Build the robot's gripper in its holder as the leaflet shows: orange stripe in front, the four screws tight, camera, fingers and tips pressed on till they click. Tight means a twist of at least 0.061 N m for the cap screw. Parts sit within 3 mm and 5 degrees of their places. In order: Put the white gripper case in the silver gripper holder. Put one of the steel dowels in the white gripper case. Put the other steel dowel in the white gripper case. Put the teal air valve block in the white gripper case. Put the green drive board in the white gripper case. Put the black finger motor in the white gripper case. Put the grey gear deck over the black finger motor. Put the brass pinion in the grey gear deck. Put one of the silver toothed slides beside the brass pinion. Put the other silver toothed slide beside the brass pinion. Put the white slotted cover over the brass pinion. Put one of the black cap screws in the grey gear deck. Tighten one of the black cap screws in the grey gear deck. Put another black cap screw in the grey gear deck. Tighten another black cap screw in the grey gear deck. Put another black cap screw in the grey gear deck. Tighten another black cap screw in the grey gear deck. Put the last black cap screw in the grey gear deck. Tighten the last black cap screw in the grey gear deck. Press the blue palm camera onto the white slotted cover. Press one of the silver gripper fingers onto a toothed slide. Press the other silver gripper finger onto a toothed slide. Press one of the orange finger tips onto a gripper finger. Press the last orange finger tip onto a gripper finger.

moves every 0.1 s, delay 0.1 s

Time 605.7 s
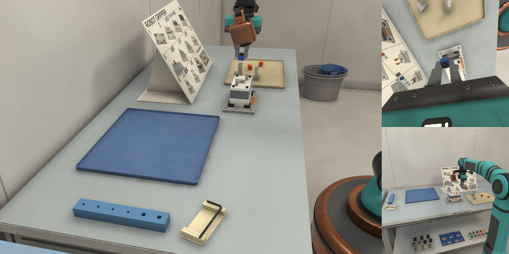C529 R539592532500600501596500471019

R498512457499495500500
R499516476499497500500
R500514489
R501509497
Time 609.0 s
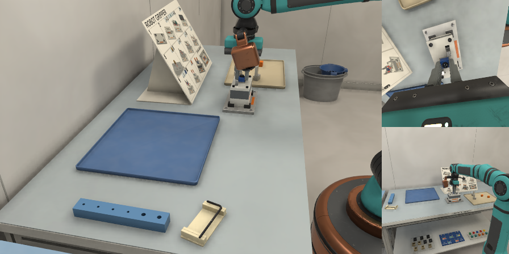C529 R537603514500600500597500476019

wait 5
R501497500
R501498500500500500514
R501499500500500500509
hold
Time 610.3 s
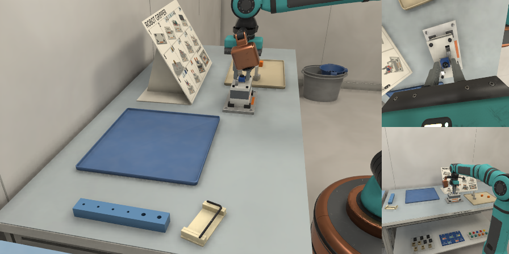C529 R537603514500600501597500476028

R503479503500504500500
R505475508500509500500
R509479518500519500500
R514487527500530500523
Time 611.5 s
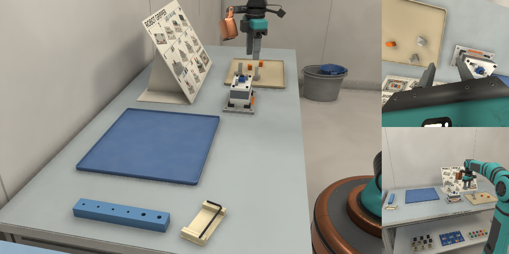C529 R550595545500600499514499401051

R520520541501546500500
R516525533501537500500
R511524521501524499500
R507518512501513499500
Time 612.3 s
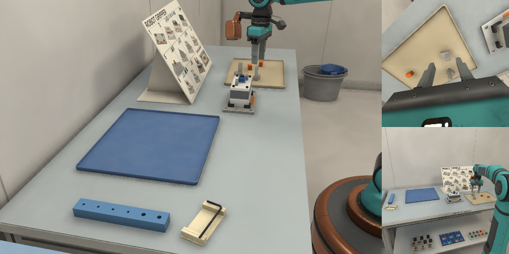C529 R558605563500600500446500416051

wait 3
R500499499
hold
hold
R501503499
R501508499500499500500
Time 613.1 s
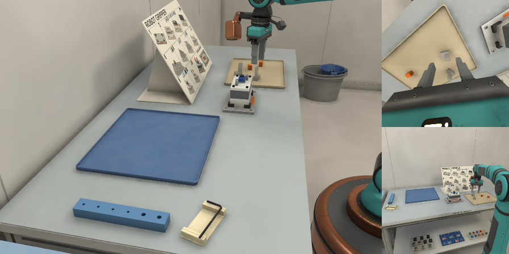C529 R558605563500600500446500416051

R501517500
R501525500
R502531500500499500500
R502531499
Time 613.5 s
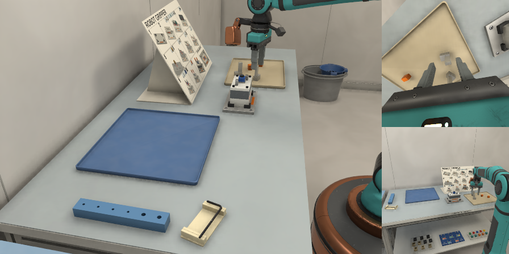C529 R558612563500600500447500415051

R501525499
R500517500501500500500
R501509500
R501503500500500500460
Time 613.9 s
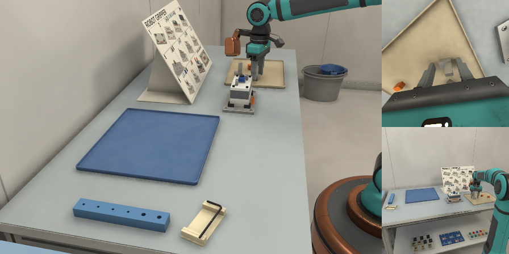C529 R558621563500600500447500415051

R501499499500500500460
R501499499500500500460
hold
hold
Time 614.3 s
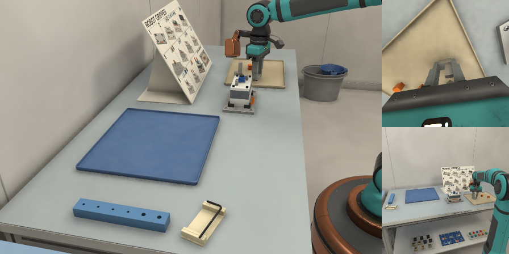C529 R558622563500600500447500415028

hold
R498493493500505500500
R494486485500512500500
R487472470500525500500
R481460457500536500500
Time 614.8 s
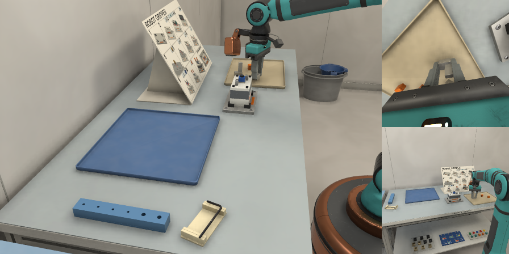C529 R557619560500600500440500420028

R476450445500545500500
R473445439500550500500
R472445436500552501500
R471447435499553501500
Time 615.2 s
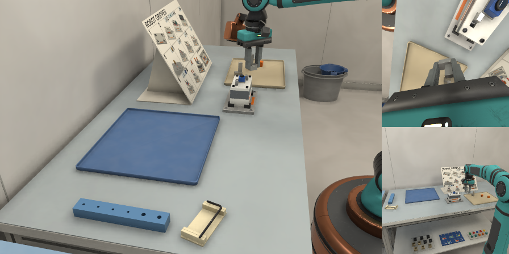C529 R549602542500600501407501463028

R475459443499546500500
R480477455499537500500
R488495472499523500500
R494506486499512500500
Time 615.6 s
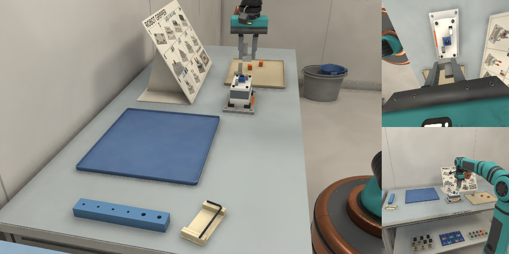C529 R542590524500600501401500511028

R499507495
hold
hold
hold
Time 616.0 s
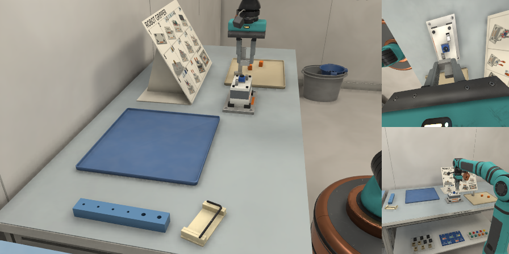C529 R540592520500600500402500521028

R501499500
hold
hold
R502499501
hold
hold
R501499500
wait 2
R501500499
R501502499
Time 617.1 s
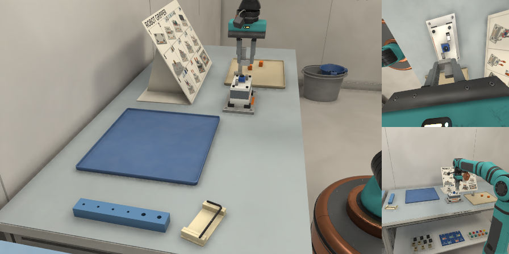C529 R540592520500600500402500521028

R501505499
R501506499
R501506499
R501505499
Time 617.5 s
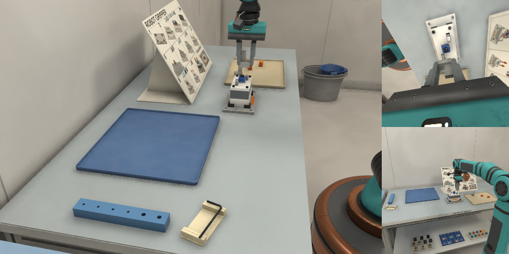C529 R540594520500600500402500521028

R501505500
R501505500
R501505500
R501505499
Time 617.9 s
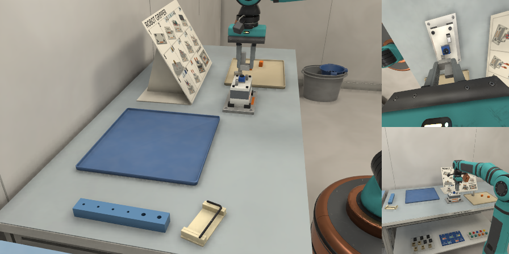C529 R540596520500600500402500521028

R502505499500499500500
R502506499
R502506499
R501505500
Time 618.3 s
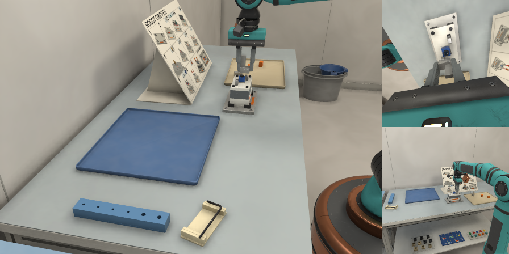C529 R540598520501600500402501521028

R501505500
R501505500
R501505501
R502504502500501501500
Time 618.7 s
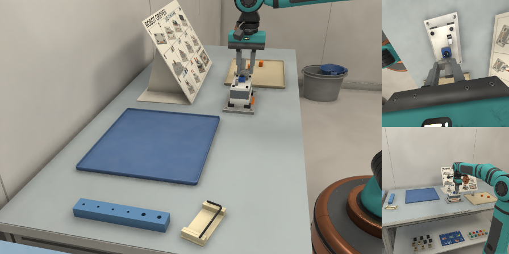C529 R540601520501600500402501520028

R502504504500502501500
R502505503
R501505502
R501505500
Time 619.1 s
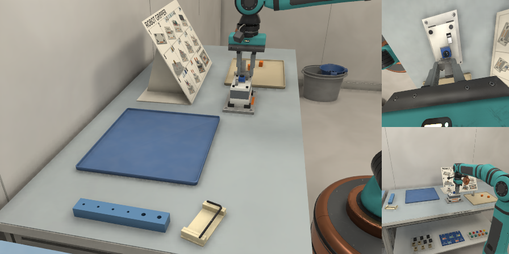C529 R541603521500600500402500522028

R501504500
R501504500
R501504500
R501504500
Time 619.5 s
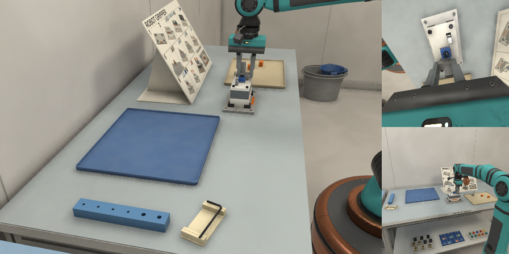C529 R541604521500600500402500522028

hold
hold
R501501500
R501499500
R501498500
R501497500
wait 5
R501498500
R501499500500500500514
R501500500500500500508
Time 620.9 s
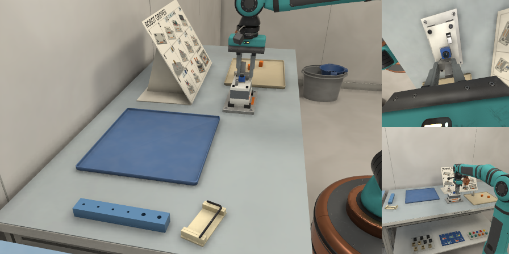C529 R541604521500600500402500522028

hold
hold
R501498500
R501493500
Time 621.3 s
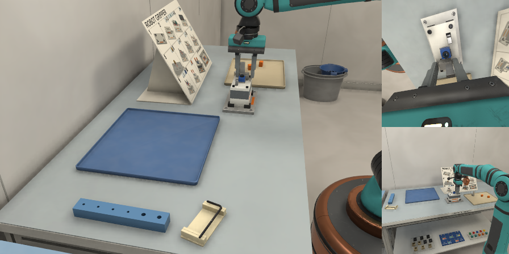C529 R541604521500600500402500522036

R501485500
R501472500
R502460501
R502453506500499500500
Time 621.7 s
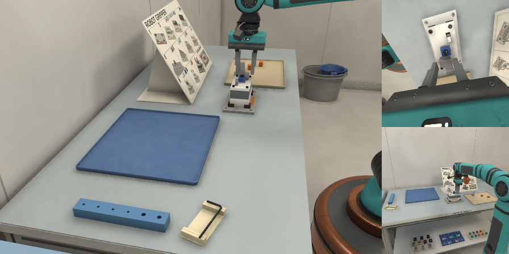C529 R540600521500600500402500522036

R502454514500497500500
R503466530500494500500
R504482547500491499500
R505501565500487500500
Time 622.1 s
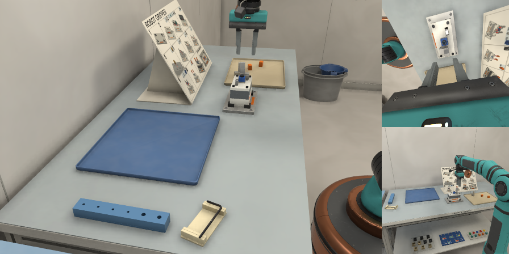C529 R541584525500600500402500519036

R505517577500485500500
R505532582500484500500
R505541581501484500500
R505544570501486500500
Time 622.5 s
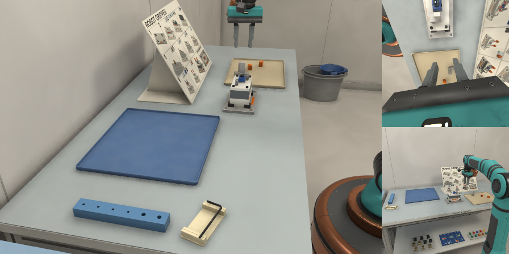C529 R541588550500600499400500502036

R505541556501489500500
R504531536501493500500
R502520520
R501510508502498500500
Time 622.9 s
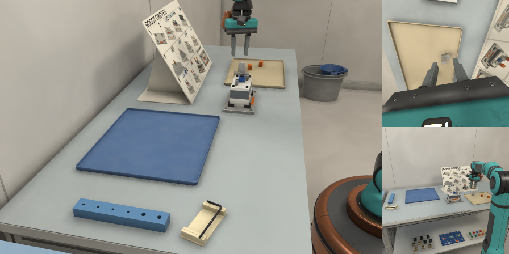C529 R541603571500600499401500488036

hold
hold
hold
hold
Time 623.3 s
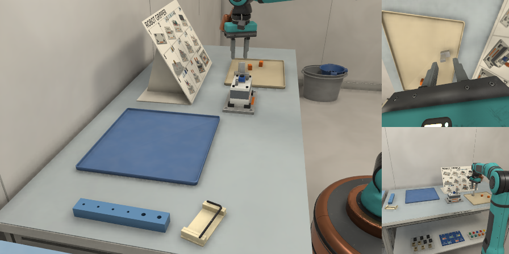C529 R541605573500600501401500486036

R501503499
R501508499
R501518499499500500500
R501525499
R501531500
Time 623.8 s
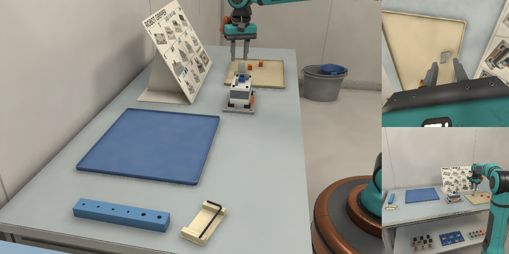C529 R542608573500600500401500486036

R501531500
R501525500
R501517499
R501508499
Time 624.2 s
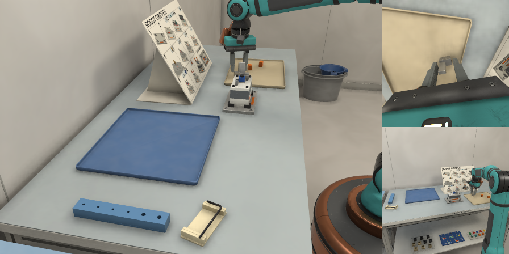C529 R541619573500600500401500486036

R501503499500500501464
hold
hold
hold
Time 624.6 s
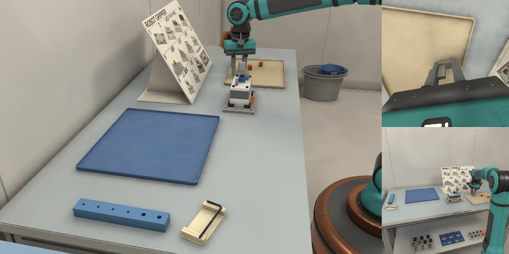C529 R542622573500600500401500486028

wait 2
R499493494
R498486486500502500500
R497472472501504500500
R495460459500507500500
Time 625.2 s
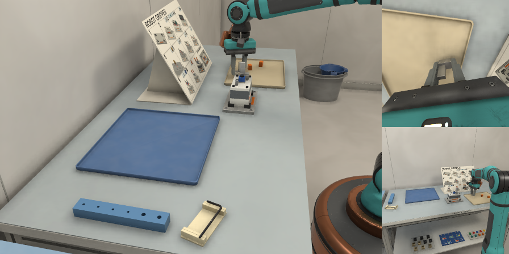C529 R541620571500600500401500487028

R494446445500509500500
R492438436499510500500
R491435431499511500500
R491439429499511500500
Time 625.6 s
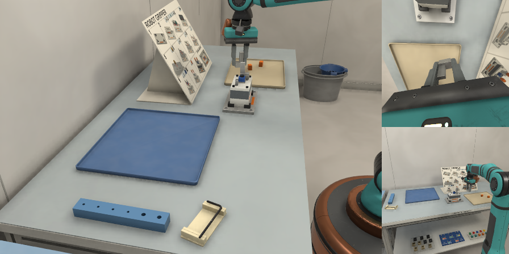C529 R540604555499600501400499497028

R490450429499511500500
R491463430499511500500
R491481433499511500500
R492496439499510500500
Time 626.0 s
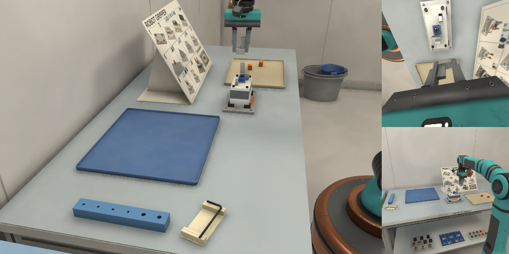C529 R537585530499600501401499510028

R494512451499508500500
R496522465499505500500
R498523480499503500500
R500518491
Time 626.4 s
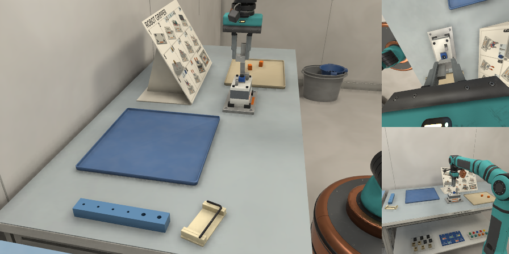C529 R535587512499600501402499520028

hold
R501503500
hold
R501499500
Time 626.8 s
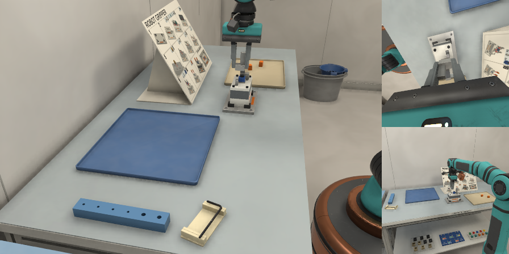C529 R535592509500600500402500522028

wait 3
R501499500
R501501500
R501504500
R501505500
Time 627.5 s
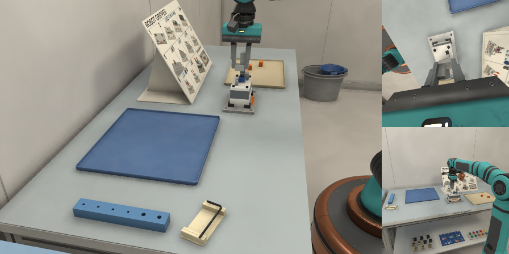C529 R535592509500600500402500521028

R501506500
R501505500
R501506500
R501505500500499500500
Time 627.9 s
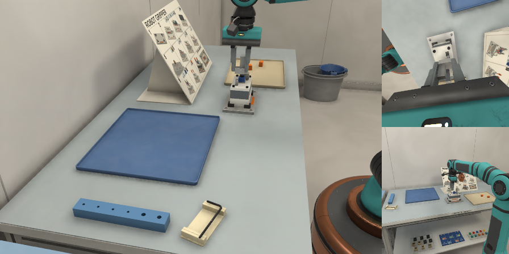C529 R535595509500600500402500521028

R501506500
R501506500
R501506500
R501505500
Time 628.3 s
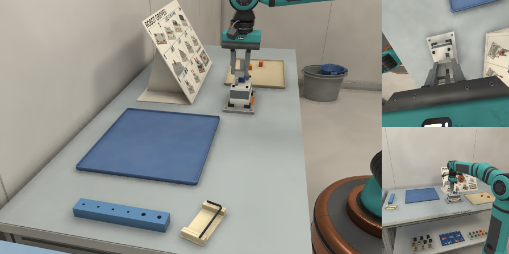C529 R535598509500600500402500521028

R501505500
R501505500
R501506500
R501506500
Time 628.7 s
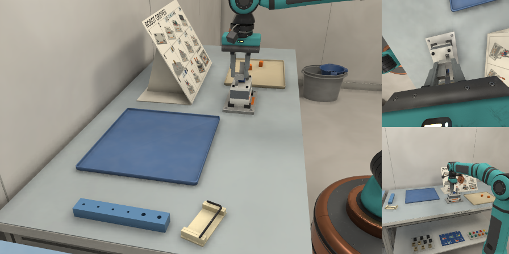C529 R535600509500600500402500521028

R501506500
R502505499500501500500
R502504499
R502504499
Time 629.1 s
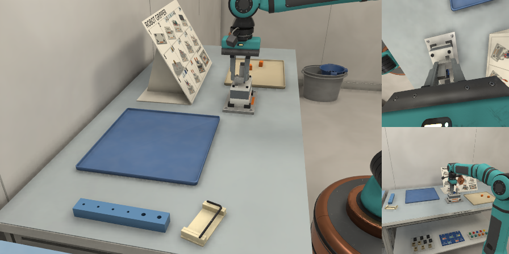C529 R535602509500600500402500521028

R502505499500501500500
R502505500
R502505500
R502505500500500499500
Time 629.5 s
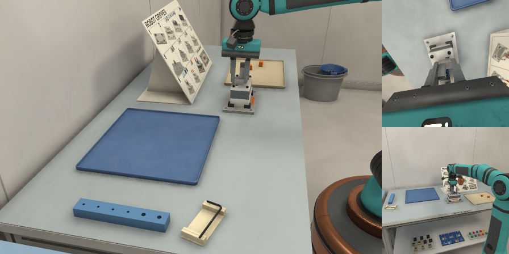C529 R535604509499600500402499522028

hold
R502505499
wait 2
R502502500
R502499500
R502497500
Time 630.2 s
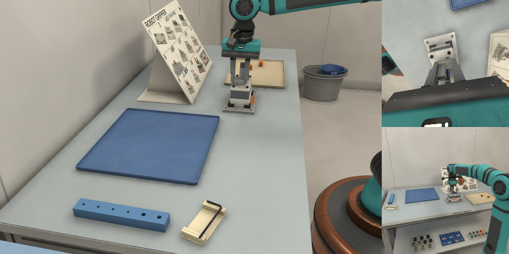C529 R535604509499600500402499522028

R502496499
hold
hold
hold
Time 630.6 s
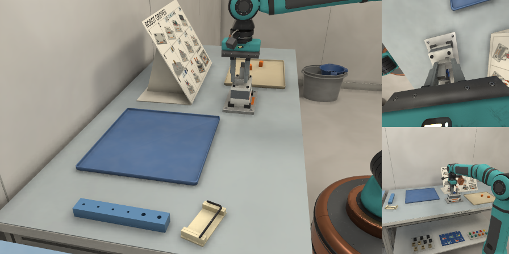C529 R535603509500600500402500522028

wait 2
R501498500
R501500500500500500514
R501500500500500500508
hold
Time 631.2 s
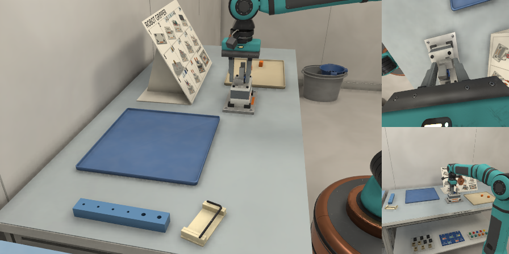C529 R535603509500600500402500522042

hold
R501498500
R502493500
R502485500
R501472500
